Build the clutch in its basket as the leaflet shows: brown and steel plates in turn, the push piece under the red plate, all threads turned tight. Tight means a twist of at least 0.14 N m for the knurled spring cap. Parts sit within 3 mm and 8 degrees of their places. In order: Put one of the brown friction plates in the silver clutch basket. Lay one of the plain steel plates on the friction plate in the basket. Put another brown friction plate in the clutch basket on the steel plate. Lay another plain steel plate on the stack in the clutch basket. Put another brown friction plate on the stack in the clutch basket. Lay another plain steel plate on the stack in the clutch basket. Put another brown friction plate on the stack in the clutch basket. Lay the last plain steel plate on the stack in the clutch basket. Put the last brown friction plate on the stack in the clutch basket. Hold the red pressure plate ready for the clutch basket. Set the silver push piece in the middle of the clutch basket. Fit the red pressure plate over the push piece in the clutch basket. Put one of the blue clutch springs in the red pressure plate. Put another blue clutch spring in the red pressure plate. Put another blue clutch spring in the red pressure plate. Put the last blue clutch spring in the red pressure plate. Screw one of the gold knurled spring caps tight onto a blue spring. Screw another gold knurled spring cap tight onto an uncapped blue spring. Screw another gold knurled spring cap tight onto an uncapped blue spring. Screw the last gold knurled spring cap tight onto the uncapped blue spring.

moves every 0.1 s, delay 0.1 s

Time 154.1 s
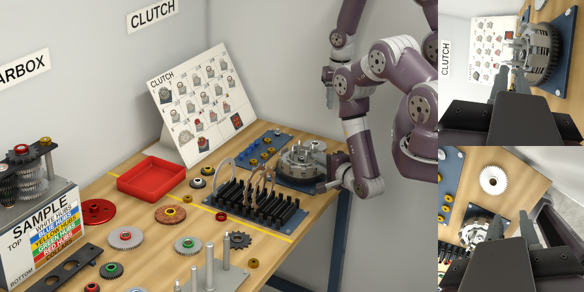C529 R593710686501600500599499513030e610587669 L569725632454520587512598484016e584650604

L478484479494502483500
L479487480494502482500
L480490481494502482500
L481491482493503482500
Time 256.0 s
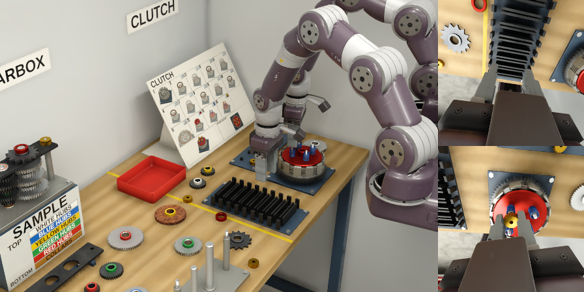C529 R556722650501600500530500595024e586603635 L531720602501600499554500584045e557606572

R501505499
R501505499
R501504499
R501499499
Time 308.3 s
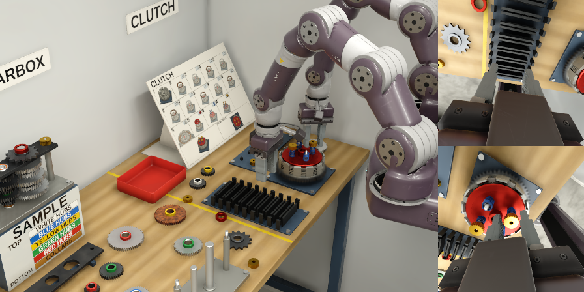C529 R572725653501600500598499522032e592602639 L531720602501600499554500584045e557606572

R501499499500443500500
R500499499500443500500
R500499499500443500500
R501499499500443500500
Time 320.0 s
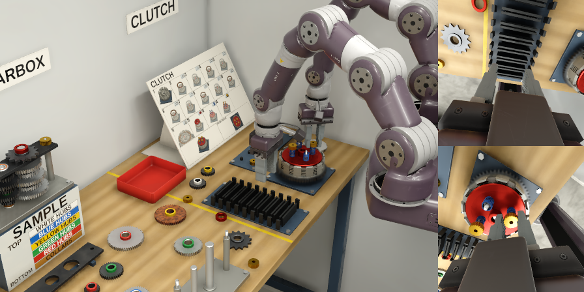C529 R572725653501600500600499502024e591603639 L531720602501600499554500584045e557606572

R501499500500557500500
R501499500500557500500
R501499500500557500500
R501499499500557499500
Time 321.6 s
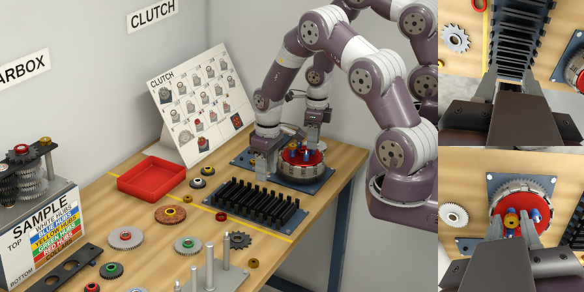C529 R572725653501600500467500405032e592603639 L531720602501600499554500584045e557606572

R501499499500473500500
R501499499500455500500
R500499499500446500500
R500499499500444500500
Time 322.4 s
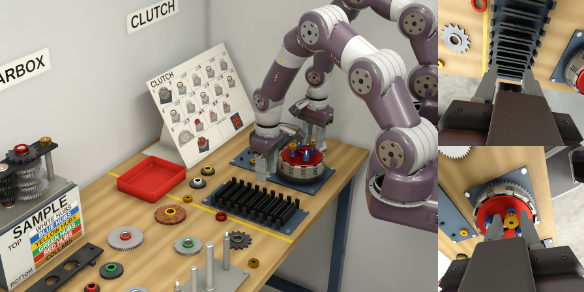C529 R572725653501600500580499440032e592603639 L531720602501600499554500584045e557606572

R500500499500444500500
R500499499500444500500
R501499499499445500500
R501499499499445500500
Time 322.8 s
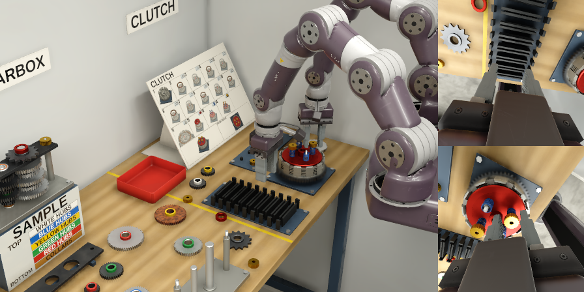C529 R572725653501600500599499516032e592603639 L531720602501600499554500584045e557606572

R501499499500444500500
R501499499500444500500
R501499499500445500500
R500499499500445500500
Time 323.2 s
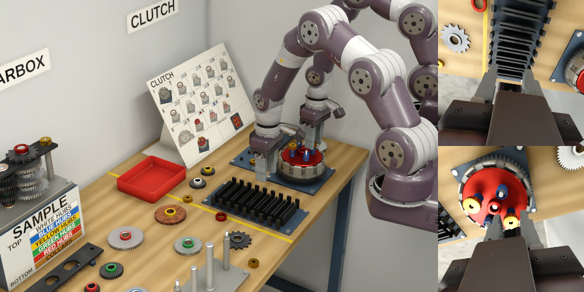C529 R572725653501600499557500582032e592603639 L531720602501600499554500584045e557606572

R500499499500445500500
R501499499500444500500
R501499499500444500500
R501499499500444500500
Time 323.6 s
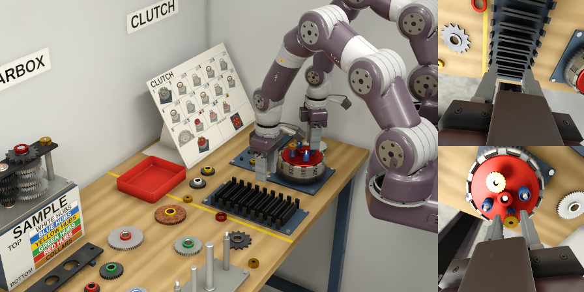C529 R572725653501600500480501598032e592603639 L531720602501600499554500584045e557606572

R500499499500445500500
R501499499500445501500
R501499499500445501500
R501499499500444500500
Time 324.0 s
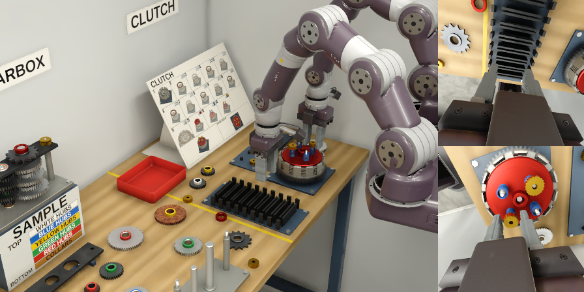C529 R572725653501600499415501553032e592603639 L531720602501600499554500584045e557606572

R500499499500444500500
R500499499500451500500
R501499499500471500500
hold
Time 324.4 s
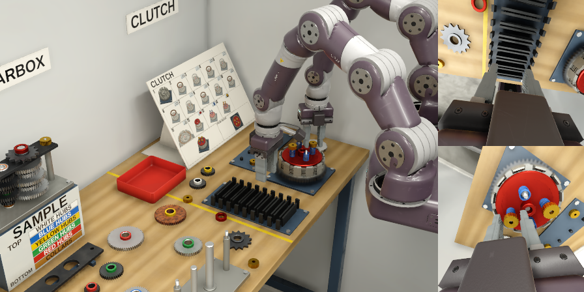C529 R572725653501600499401501483032e592603639 L531720602501600499554500584045e557606572

hold
R500499499501501501468
hold
R501499498500500500500
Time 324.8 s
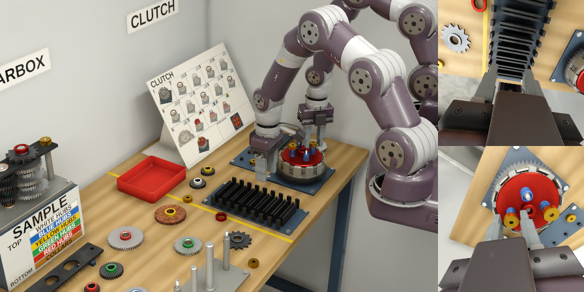C529 R572725653501600500402501480024e592603639 L531720602501600499554500584045e557606572

hold
R501499499500507500500
R501499499500527500500
R501499499500546500500
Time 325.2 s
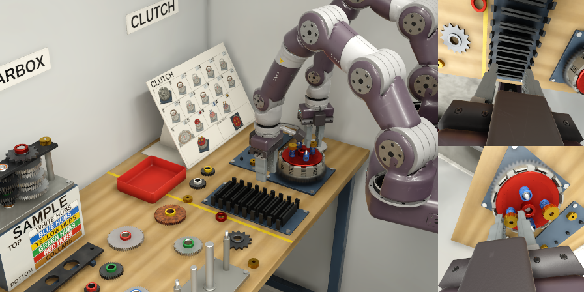C529 R572725653501600500401501488024e592603639 L531720602501600499554500584045e557606572

R501499499500555500500
R501499499500556500500
R501499499500556500500
R500499499500556500500
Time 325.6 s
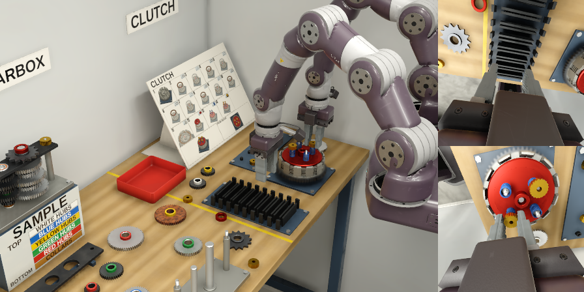C529 R572725653501600500421501561024e592603639 L531720602501600499554500584045e557606572

R500499499500556500500
R500499499500556500500
R500499499500556500500
R500499499500556500500
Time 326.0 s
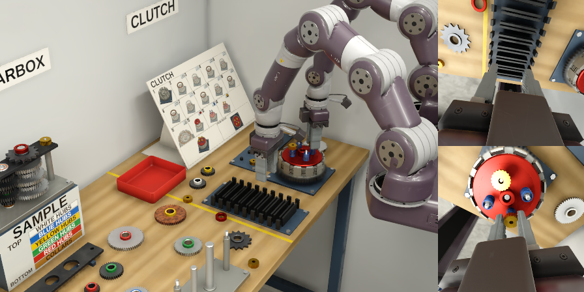C529 R572725653501600500490500599024e592603639 L531720602501600499554500584045e557606572

R500500499500556500500
R500500499500556500500
R500500500500556500500
R500500500500556500500
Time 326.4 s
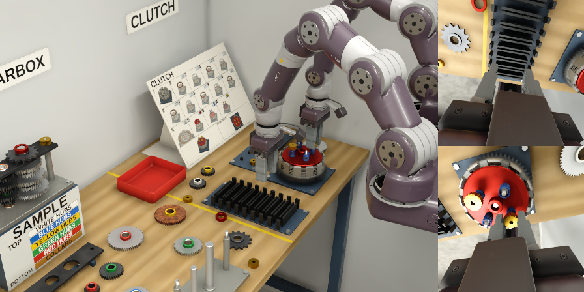C529 R572725653501600500565500576024e592603639 L531720602501600499554500584045e557606572

R500500500501556500500
R501500500500556500500
R501500500500556500500
R501500500501556500500
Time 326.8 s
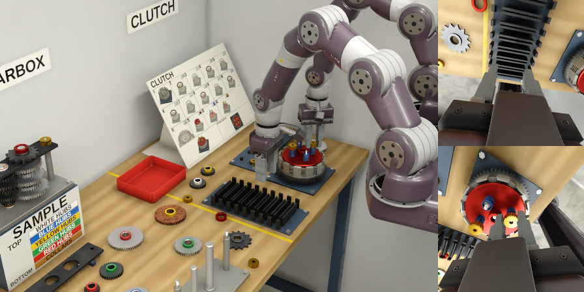C529 R572725653501600499600499504024e592603639 L531720602501600499554500584045e557606572

R501500500501556500500
R501500500500553500500
R501500500500543500500
R501500500500533500500
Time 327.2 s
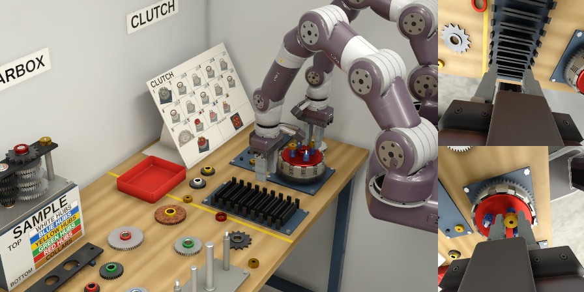C529 R572725653501600500575499434024e592603639 L531720602501600499554500584045e557606572

R501500500500526500500
R501500500500522500500
R501500499500519500500
R501499499501515500500
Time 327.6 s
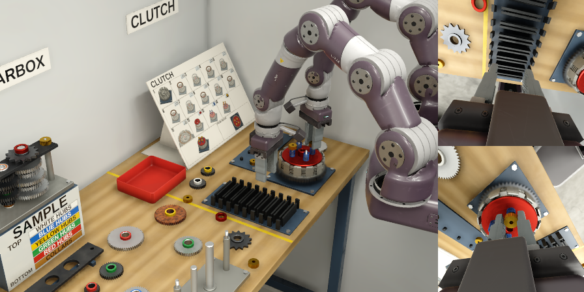C529 R572726653501600499547499412024e592603639 L531720602501600499554500584045e557606572

hold
R501499499500503500500
hold
hold
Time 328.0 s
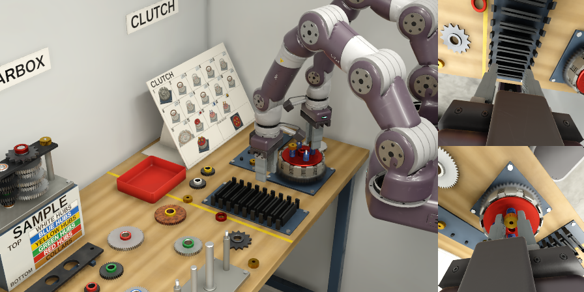C529 R572726653501600500538500407024e592603639 L531720602501600499554500584045e557606572

R501499499500501500510
R501499499500501500508
hold
hold
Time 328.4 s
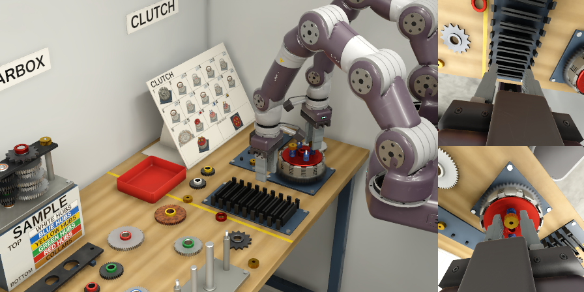C529 R572726653501600500537500407032e592603639 L531720602501600499554500584045e557606572

R500497499
R500491499
R498484500500497500504
R492479502500491500500
R485479503500485500500
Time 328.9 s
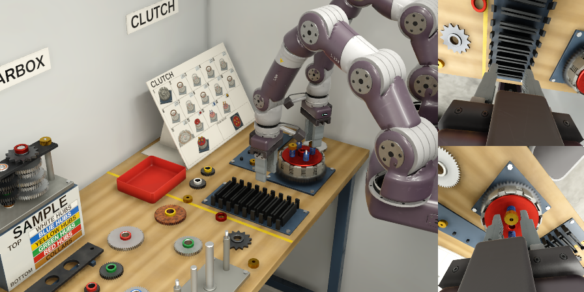C529 R571722653501600500538500408036e593601638 L531720602501600499554500584045e557606572

R480486505500482500500
R479493505500481500500
R480498506500481500500
R481499506500481500500
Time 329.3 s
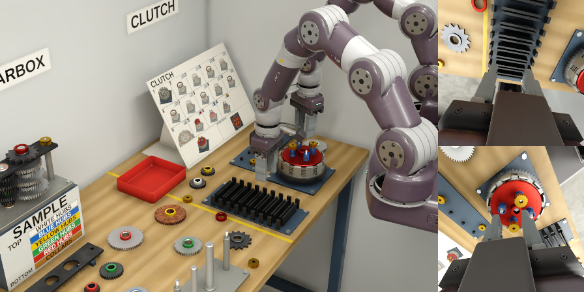C529 R564716655501600500559499419036e593599637 L531720602501600499554500584045e557606572

R482500505500482500500
R483501504500482500500
R483502504500481501500
R484503504500481501500
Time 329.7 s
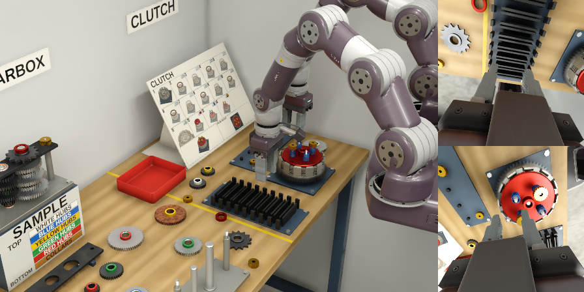C529 R556717658501600500578499438036e589602638 L531720602501600499554500584045e557606572

R485504504500482500500
R484504504500482500500
R485505504500481501500
R485505504501481501500
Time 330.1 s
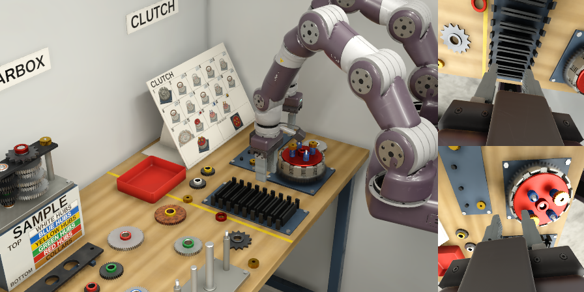C529 R549719660502600499592498462036e585606639 L531720602501600499554500584045e557606572

R486506504501482501500
R486507503500482500500
R486508503500481500500
R485508504500481500500
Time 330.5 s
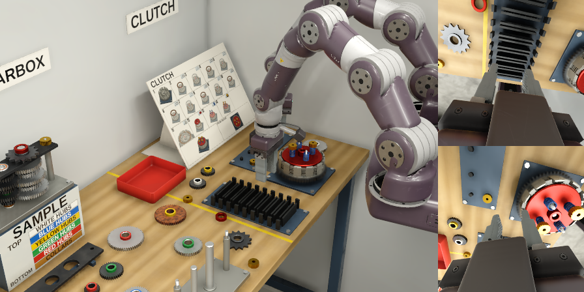C529 R543722663501600500599499488036e581611640 L531720602501600499554500584045e557606572

R485509504500482501500
R485511504500482501500
R486513504500482501500
R486515504500481501500
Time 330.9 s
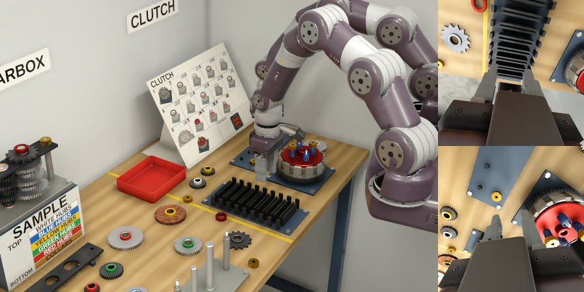C529 R536726665501600500599499515036e576617642 L531720602501600499554500584045e557606572

R486519504501481500500
R487523503501483500500
R491526502500489501500
R495524501500495501500
